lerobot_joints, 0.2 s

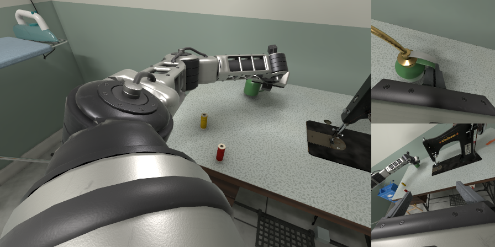R joints 31 37 -10 138 -105 75 16, 391 -82 238, 46 80 -39, 79 -57 -24, 110. L joints 64 60 -67 67 -145 58 65, 601 576 64, 53 54 -66, 71 -71 0, 2. Torso joints 296. Camera 69 79 419, 26 71 -66, 94 -35 0
{"right_j1.pos": 30.8, "right_j2.pos": 36.7, "right_j3.pos": -10.1, "right_j4.pos": 137.7, "right_j5.pos": -105.2, "right_j6.pos": 74.6, "right_j7.pos": 15.6, "right_grip.pos": 100, "left_j1.pos": 64.4, "left_j2.pos": 59.8, "left_j3.pos": -66.8, "left_j4.pos": 66.9, "left_j5.pos": -145.1, "left_j6.pos": 58.0, "left_j7.pos": 64.5, "left_grip.pos": 2, "t1.pos": 296.1}

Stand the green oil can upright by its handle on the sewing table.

{"right_j1.pos": 30.8, "right_j2.pos": 36.7, "right_j3.pos": -10.1, "right_j4.pos": 137.7, "right_j5.pos": -105.1, "right_j6.pos": 74.6, "right_j7.pos": 15.6, "right_grip.pos": 100, "left_j1.pos": 65.6, "left_j2.pos": 61.5, "left_j3.pos": -66.1, "left_j4.pos": 68.3, "left_j5.pos": -143.7, "left_j6.pos": 59.2, "left_j7.pos": 62.5, "left_grip.pos": 0, "t1.pos": 296.2}
